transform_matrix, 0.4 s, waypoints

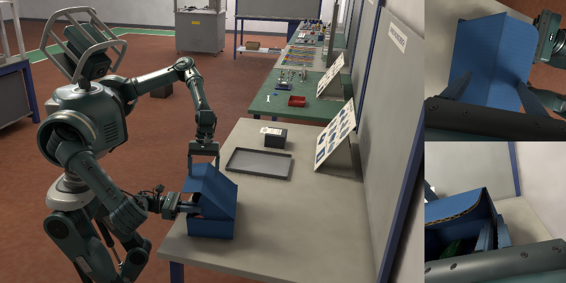R 444 -115 118, 100 -2 -1, -2 -100 -2, 10. L 445 7 191, 0 -26 -96, -100 1 0, 88. Base. Camera 606 -1228 903, -9 90 -42, 99 11 1
right matrix: 0.011 -0.017 1.000 0.444 -0.022 -1.000 -0.017 -0.115 1.000 -0.022 -0.011 0.118; gripper: 0.010
left matrix: -0.007 -1.000 0.000 0.445 -0.965 0.007 -0.264 0.007 0.264 -0.002 -0.965 0.191; gripper: 0.088
base: 0.000 0.000 0.000

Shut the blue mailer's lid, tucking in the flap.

right matrix: 0.023 -0.003 1.000 0.404 -0.029 -1.000 -0.002 -0.117 0.999 -0.029 -0.023 0.119; gripper: 0.014
left matrix: -0.007 -1.000 0.002 0.445 -0.964 0.006 -0.266 0.007 0.266 -0.004 -0.964 0.191
